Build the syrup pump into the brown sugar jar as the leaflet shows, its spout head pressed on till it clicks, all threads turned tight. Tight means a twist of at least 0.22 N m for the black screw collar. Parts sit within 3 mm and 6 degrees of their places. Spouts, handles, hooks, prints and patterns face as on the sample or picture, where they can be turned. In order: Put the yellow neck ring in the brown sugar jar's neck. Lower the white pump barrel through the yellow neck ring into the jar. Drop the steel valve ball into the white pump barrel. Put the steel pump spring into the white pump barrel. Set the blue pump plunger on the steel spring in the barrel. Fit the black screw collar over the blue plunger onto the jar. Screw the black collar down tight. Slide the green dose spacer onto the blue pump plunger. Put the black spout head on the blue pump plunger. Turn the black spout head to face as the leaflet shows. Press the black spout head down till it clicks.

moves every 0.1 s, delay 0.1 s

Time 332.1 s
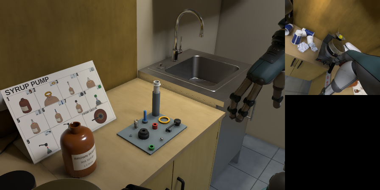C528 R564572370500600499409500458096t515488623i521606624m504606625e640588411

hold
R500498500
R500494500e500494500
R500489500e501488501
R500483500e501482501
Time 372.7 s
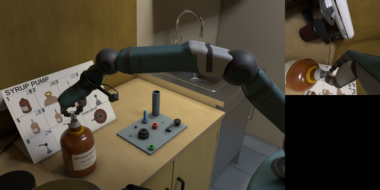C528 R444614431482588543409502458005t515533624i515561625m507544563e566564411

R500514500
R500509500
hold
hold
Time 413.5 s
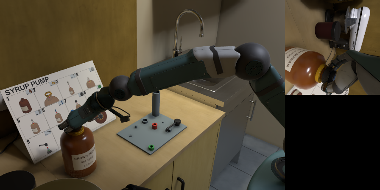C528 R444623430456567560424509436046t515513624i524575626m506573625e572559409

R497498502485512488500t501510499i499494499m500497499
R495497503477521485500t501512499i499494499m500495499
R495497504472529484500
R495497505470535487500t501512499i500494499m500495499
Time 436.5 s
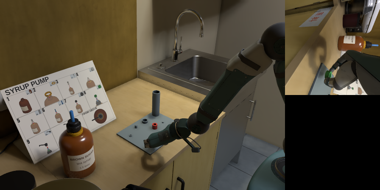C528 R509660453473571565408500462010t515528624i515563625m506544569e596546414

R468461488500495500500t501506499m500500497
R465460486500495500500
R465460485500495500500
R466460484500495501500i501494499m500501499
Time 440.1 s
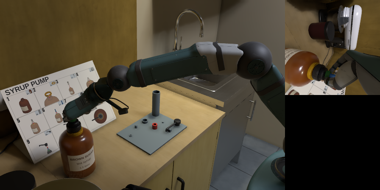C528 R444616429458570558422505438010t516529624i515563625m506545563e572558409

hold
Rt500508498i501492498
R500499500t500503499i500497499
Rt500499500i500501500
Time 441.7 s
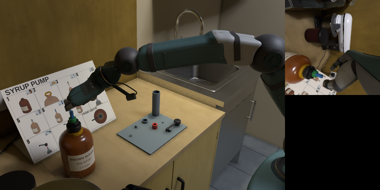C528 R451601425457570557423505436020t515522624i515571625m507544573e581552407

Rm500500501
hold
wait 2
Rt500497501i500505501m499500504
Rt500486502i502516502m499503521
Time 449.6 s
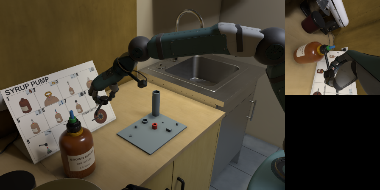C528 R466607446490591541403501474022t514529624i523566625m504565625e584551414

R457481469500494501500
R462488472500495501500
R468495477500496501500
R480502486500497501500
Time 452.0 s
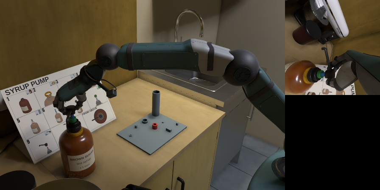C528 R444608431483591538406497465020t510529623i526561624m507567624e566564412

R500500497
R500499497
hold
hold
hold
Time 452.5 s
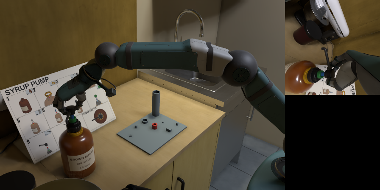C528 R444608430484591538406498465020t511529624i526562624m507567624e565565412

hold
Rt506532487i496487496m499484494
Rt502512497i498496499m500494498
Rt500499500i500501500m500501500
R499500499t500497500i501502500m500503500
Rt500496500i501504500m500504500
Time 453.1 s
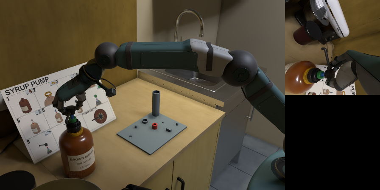C528 R444608430484591538406498465024t510527624i526564625m507569625e565565411

Rt503489500i500512500m500511500
Rt505489500i498511500m500508500
Rt504494500i497507500m500502500
Rt502500500i498501500
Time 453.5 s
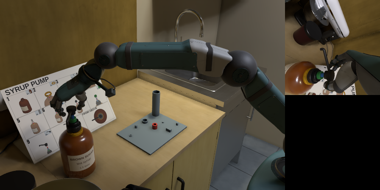C528 R443608430484591538406498465045t514517624i526575625m507578625e565565411

hold
hold
R501499500
hold
R500499500
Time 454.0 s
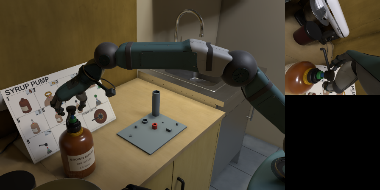C528 R444608430484591538406498465042t515518624i524575625m507576625e565565411

hold
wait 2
R500499500t500504500i500496500m500496500
R500498500
R500498500t500504500i500496500m500496500
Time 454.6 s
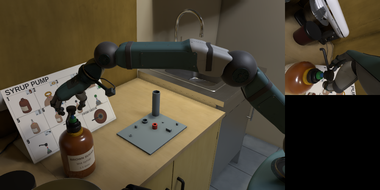C528 R443607430484591538406498465037t515520624i524572625m507573625e565565411

Rt500503500i500496500m500496500
Rt500503500m500496500
Rt500503500i500496500m500496500
R499500501496504498500t500503500i500496500m500496500
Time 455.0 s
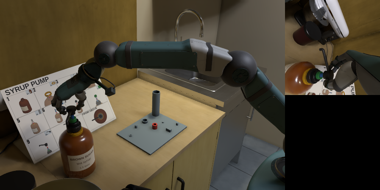C528 R443607430484591538406498465029t515524624i524568625m507568625e565565411

R499499502491510497500t500503500m500496500
R498499503486516496500t500499500i500501500m500496500
R498499503483520496500t500503500i499500500m499500500
R498500504482522497500t501507498i499498499m500499499
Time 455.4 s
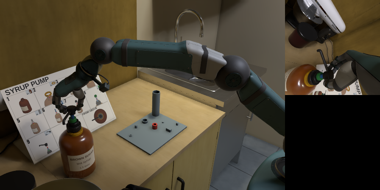C528 R443607430495597522401499486028t515523624i524567625m506565625e560571413

R499500504482523499500
R500500504482524501500t500504500i500498500
R501500504483524502500m500497500
R501500504483524503500t500505500i500497500
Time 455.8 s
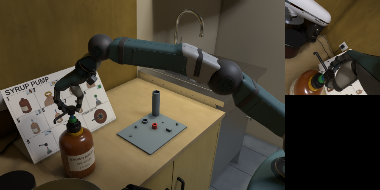C528 R443607431499600500401499517026t515525624i524566625m507566625e558573414

R501501504483523505500t501506499
R502501503484523507500t501508498i500496499m500496499
R503501503483523508500
R503502503483522510500t501509498i499496499m500495498
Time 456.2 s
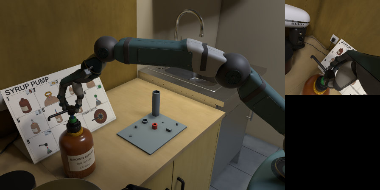C528 R443607431484596476415499553025t515526624i524565625m507566625e565566415

R503502503484520511500
R503502502487516511500
R502502501490512509500t501510498
R501502501494507505500
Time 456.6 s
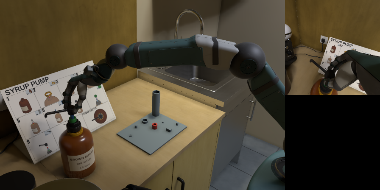C528 R444607432462585464431500572024t515525624i524565625m507565625e572559414

hold
hold
R500501499
R500501499501499499500
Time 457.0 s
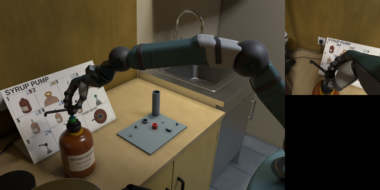C528 R444607432460584463432500574024t515525624i524565625m507565625e573559414

R499501499503496497500
R498500499505494495500
R498500499504495496500
Rt501508498m500496499
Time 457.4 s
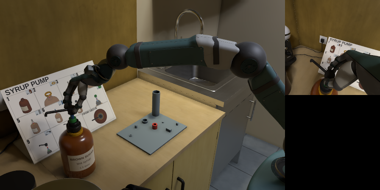C528 R444607432467588466428500570024t515525624i524565625m507565625e571560414

Rt500503500i500499500m500499500
Rt500499500i500501500m500501500
Rt500497500i500503500m500503500
Rt500495500i500505500m500505500
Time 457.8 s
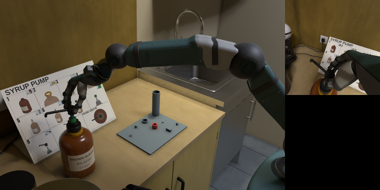C528 R444607432467588466428500569028t515523625i524566625m507567625e571560414

Rt500492500i500510500m500509500
Rt500496500i500508500m500507500
hold
Ri500501500
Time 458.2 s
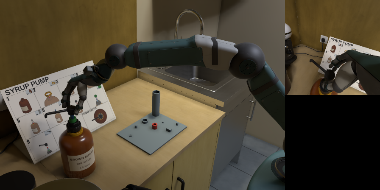C528 R443607432467588466428500569042t515518624i524575625m507576625e571560414

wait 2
R500499500
R500498500
R500493500
R500486500501499500500
R500483500507494501500
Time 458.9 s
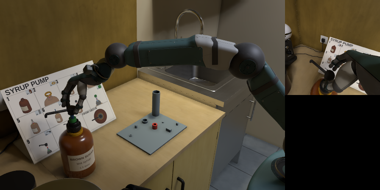C528 R443606432467588466428500569042t515518624i524575625m507576625e571560414

R500484499513488503500
R500488498518484504500
R500491497521482504500
R500493498522483505500
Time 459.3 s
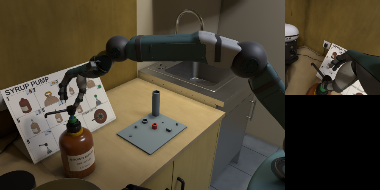C528 R443600432469592476418487556042t515518624i524575625m507576625e572559414

R501494498521484505500
R501496498516488503500
R501497498511492502500
R500499499506496501500
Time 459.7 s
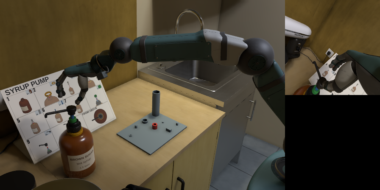C528 R444597432466594497409469528042t515518624i524575625m507576625e575556412

hold
hold
hold
Rt504502500i500504500m500501501
Rt529517498i501520499m500511502
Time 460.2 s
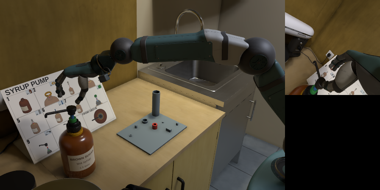C528 R443597431466594500409467525042t515518625i524575625m507576625e576556412

Rt549538485i502541492m499540501
Rt546557468i502555478m498561488
Rt518563457i501544475m498559476
Rt489552462i500523483
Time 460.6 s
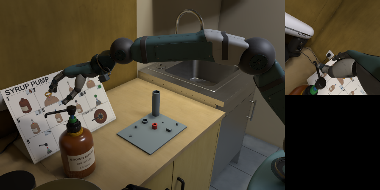C528 R443597431466594500409467525049t565553611i526618617m506616626e576556412

Rt489527479i500509491m499514488
Rt495508494i499500500m499503497
Rt500492506i494478518m499479515
Rt493478513i491445529m499432519
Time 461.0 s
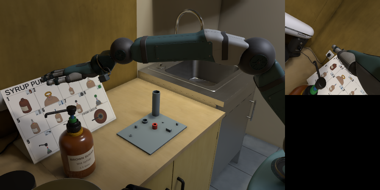C528 R443597431466594500409467525029t562600576i525640601m504650606e576556412

Rt480466512i492420521m501402487
Rt467461501i497436507m503422457
Rt466458497m502465457
Rt468456494i500486497
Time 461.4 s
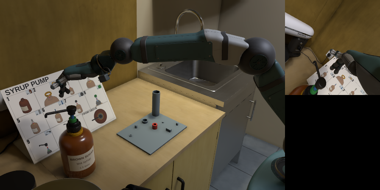C528 R443597431466594500409467525000t553588588i516562628m505546590e576556412

Rt473458492
Rt474459491i499493499m500498496
R500502500t476459490m500499498
R500505500t474457490i498494498m500499498
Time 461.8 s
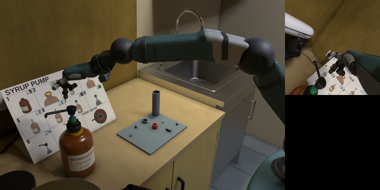C528 R443597431466594500409467525000t551587590i515561628m506543577e576556412

R500508500t476459491i498494498m500500498
R500509500t477459490i497494498
R501507500t476457489i497495498m500501499
Rt478458490i496496498m500501499
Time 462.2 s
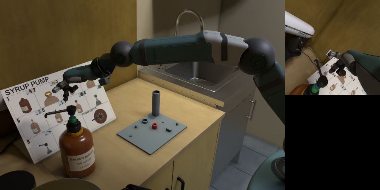C528 R443600431466594500409467525000t552587590i515561628m506543575e575556412

Rt479458489
R500500500t478457489i495496498
Rt478456489
Rt478457489
Rt479458490
R503502499t480458489
R507505497t478457489
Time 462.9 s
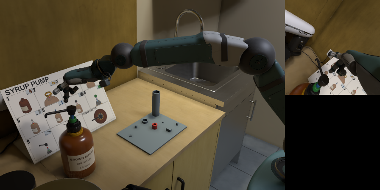C528 R444601431466594500409467525000t552587590i515562628m506544574e576556412

R509508496500500500500t479458490
R507509497t480458490
R503510498t478457489
R500509499500500500500t479458490
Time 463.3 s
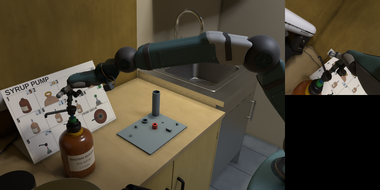C528 R447604430466594499409467525000t552587590i515562628m506544574e578554412

R499508499t478458490i497493498
Rt475457490i498490497
Rt475457490i499488497
Rt475459491i500485496
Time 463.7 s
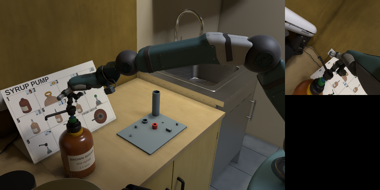C528 R446605430465594499409466525000t552587590i515563628m506544574e578554412

Rt474460491i501484496
R499508500t474459491i501484496
R499510500t473459492i502482495
R499512500t473459491i502481494
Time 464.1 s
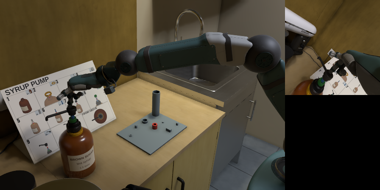C528 R446605430464593500410465525000t552587590i515560627m506544574e578555412

R499515500t473460492i503479493
Rt472458491i503477493
R500515500t473460492i504475492
R500511500t473460492i504474491
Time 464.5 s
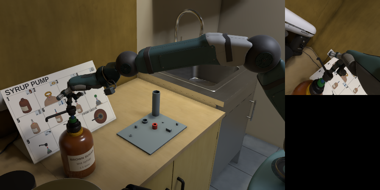C528 R446605430463593500410464525000t551587590i515561628m506544574e578555412

R501505500t471458491i505473490
R502498499t470459491i502472489
R501492498t471460491i499473488
R500490500t472461492i503475488
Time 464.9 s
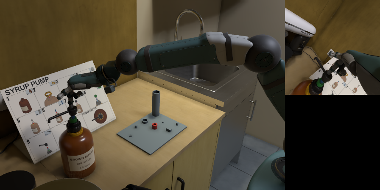C528 R446604430465594499409466525000t552586591i518546624m506544574e578554411

Rt472461491i501494498
Rt469459491i499503502
Rt470461492i499503501
Rt471461492i499499500
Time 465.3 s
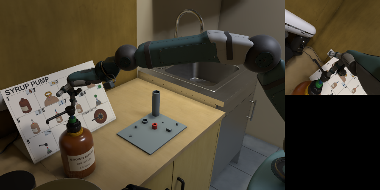C528 R446602430466594499409467525000t552586591i517551626m506544574e578554411

R499500501t471461491
R495502503t471460491i501497499
R492505504t472461492i500494498
R492507504t472459490i500492498
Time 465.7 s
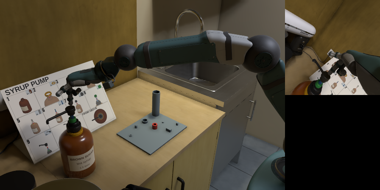C528 R445602431466594499409467525000t552587591i516555626m506544574e576556412

R495508503t474460491i499494498
R498509502t475460491
R500510501t474458490i498493498
R500512500t473458490i499494498
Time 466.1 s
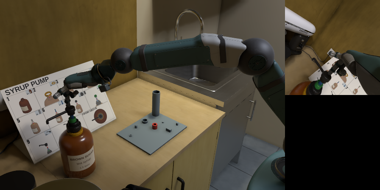C528 R443605432465594500409467525000t552587590i516554626m506544574e575557412

R499513500t473458490i500489497
Rt473460492
Rt473460492i501487496
Rt471458490
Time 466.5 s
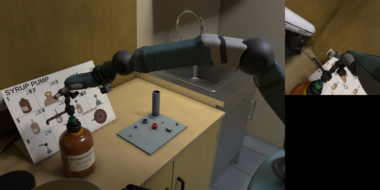C528 R443605432464593500410465525000t552587590i516557627m506544574e575557412

Rt472460492i502486496
R499508500t472460491i502485495
R500502500t472461492
R500497500497501496500t470459491i502487496
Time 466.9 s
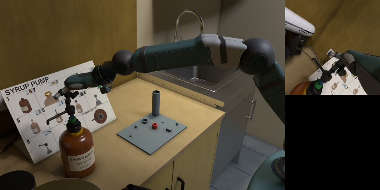C528 R443605432464593500410466525000t552587591i516553626m506544574e575557412

R499492500494503492500t471460492i502487496
R498488500491505487500t471460491i502487495
R496488501488508483500t470459491i502492497
R496492501489508484500t470459491i501497499
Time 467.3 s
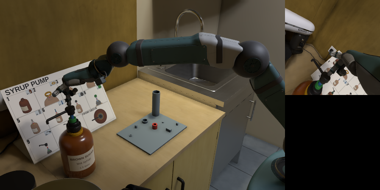C528 R443601431478597492408481533000t552586591i517549625m506544574e568563414

R498496500492507488500t470459491i500499500
R500497500495504493500t472461491
R501498500498502497500t471459490i501496499
Rt472460491i501493498
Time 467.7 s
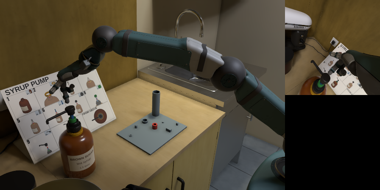C528 R443600431491598483409500542000t552586591i516555626m506544574e559572416

R500499500t473461492i500493498
Rt472459490i500493498
Rt474460491i499493498
Rt477463494i498496499m500500501
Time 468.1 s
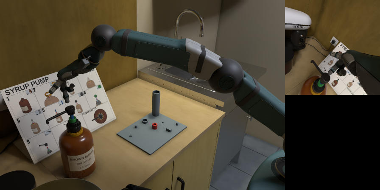C528 R443600431492598482409500542000t552587591i516555627m506544574e559572416

Rt475459509i497509501m500501510
Rt476449525i499530502m499510532
Rt474429534i499538499m499539546
Rt468402535i502533497m498558537
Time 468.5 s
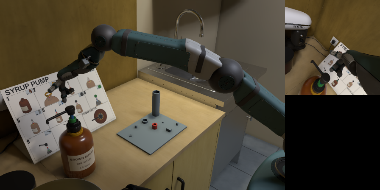C528 R443600431492598483409500542000t556591584i514582629m505555609e559572416

Rt469398539i501519497m501549517
Rt467398538i500512497
Rt472395536i500508497m502510499
Rt473396536i499505498
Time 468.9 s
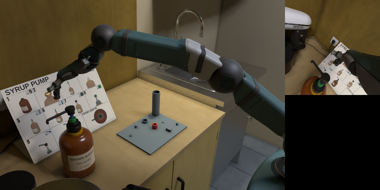C528 R443600431492598483409500542000t554591585i516603625m505604626e559572416

Rt470396536
Rt472397537i499504499
Rt473397537
Rt472396536i499503499
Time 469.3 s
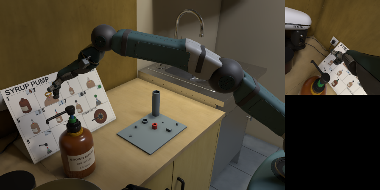C528 R443600431492598483409500542000t554591585i516605624m505606625e559572416

Rt473396536
Rt469395535
Rt470394535
Rt469393535
Rt469393535
Rt469393535
Rt469393535i499501499
Rt469393535
Rt469393535i499502499
Rt469393535i499501500
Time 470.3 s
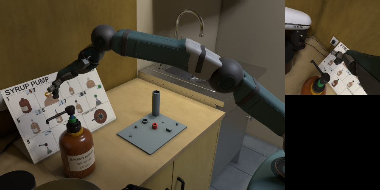C528 R443600431492598483409500542001t553591585i516606623m505607625e559572416

Rt470393535
Rt469392535i500501500
Rt469392535
Rt469392534
Rt469392535
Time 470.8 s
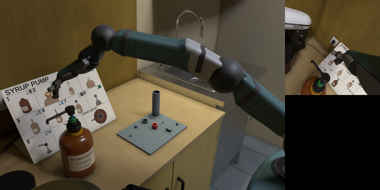C528 R443600431492598483409500542001t553591585i516607623m505607625e559572416

Rt469392535i499501499
Rt469392535
Rt469392535
Rt469392535
Rt469392535
Rt469392535i500503499
Rt469391535
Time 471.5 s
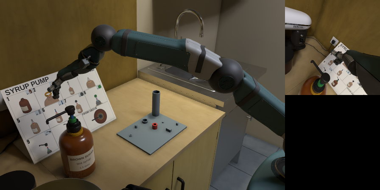C528 R443600431492598483409500542000t553591585i516606624m505606625e559572416

Rt469392535i500503499
Rt468391535
Rt469391535
Rt468391535
Rt469391535
Rt468391535
Rt469391535
Rt468391535
Rt469391535
Rt468391535
Rt469391535
Rt468391535i499501499
Rt468391535
Rt468391535
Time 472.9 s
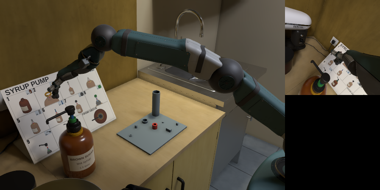C528 R443600431492598483409500542001t553591586i517608623m505606625e559572416

Rt468391535i500502499
Rt468391535
Rt468391535
Rt468391535
Rt468391535
Rt468391535
Rt468391535
Rt468391535
Rt468391535
Rt468390535i500503499
Rt467402538i501493502m501480501
Rt468404537i500492502m501487500
Rt471405538i500496501m501493499
